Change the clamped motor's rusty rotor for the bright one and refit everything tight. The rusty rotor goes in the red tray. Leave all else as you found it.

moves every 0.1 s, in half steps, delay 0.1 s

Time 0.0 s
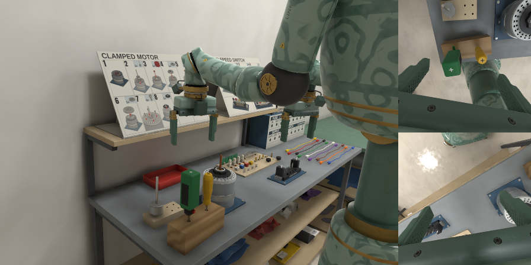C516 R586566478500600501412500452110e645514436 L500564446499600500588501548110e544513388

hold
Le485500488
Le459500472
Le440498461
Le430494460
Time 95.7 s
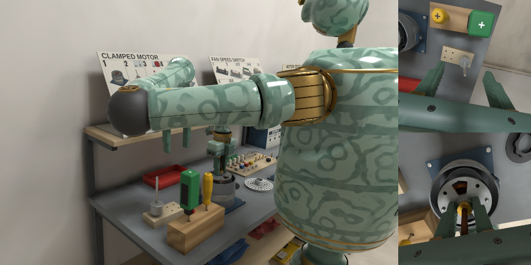C516 R525608494500600500568500574026e586553534 L488571449500600500432500426064e474529380

hold
hold
R502482501
R502460501
R500434500
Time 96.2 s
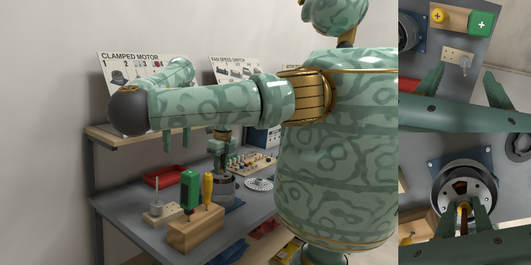C516 R525606494500600500568500574026e586552535 L488571449500600500432500426064e474529380

R500418500
R506404502
R517404506
R549440518500502500500e531460537
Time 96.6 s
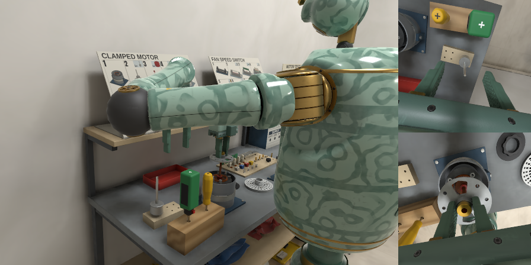C516 R526588495500600500568500574026e584540538 L488571449500600500432500426064e474529380

R581484529502502501500e564494547
R594528534
R589554530
R580574520
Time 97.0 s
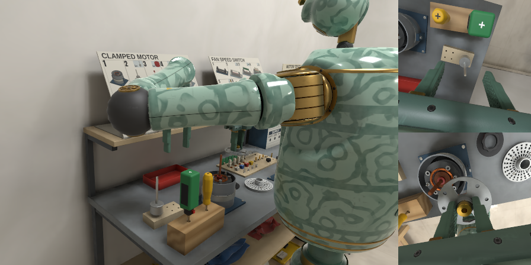C516 R542587501498600501568500573026e595537547 L489571449500600500432500426064e474529380

R570582517500500500500
R565590515
R559592513
R552596510501500498500
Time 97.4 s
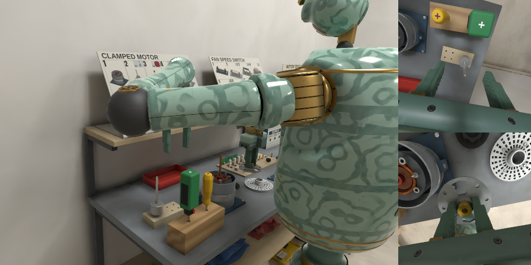C516 R556606504499600501568500573026e612549550 L489571449500600500432500426064e474529380

R544596507
R532592505498498499500
R520582503498498499500e532546477
R508550501
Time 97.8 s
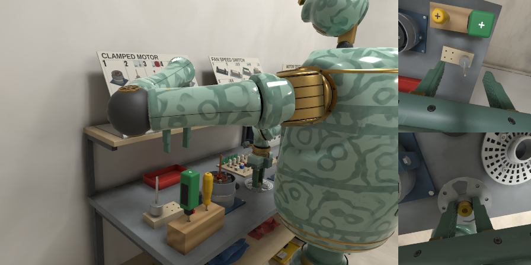C516 R564626506500600500568500574026e623560547 L489571449500600500432500426064e474529380

hold
R498500499
hold
R502502501
R500516500
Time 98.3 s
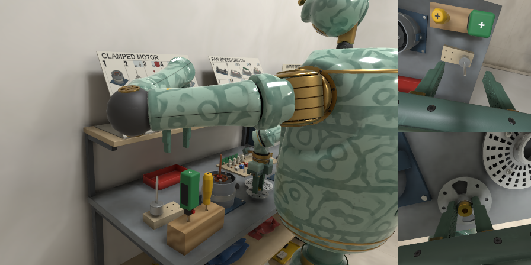C516 R565630506500600500568500574026e625564544 L489571449500600500432500426064e474529380

R500532500
R500532500
R503522499
R501510498
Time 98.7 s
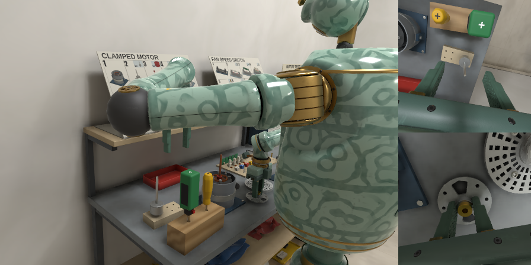C516 R564635506500600500568500574026e626566543 L488571449500600500432500426064e474529380

hold
L500500500
hold
R500502500500500500516
hold
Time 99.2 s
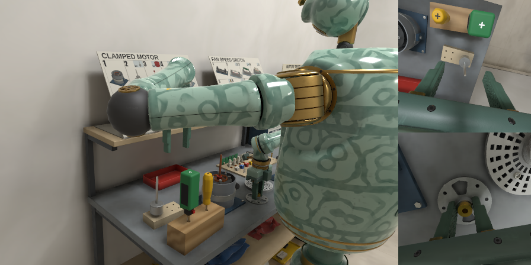C516 R565636506500600500568500574026e626567543 L489571449500600500432500426064e474529380

hold
hold
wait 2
L529514521503510497463
L556530544506518496500
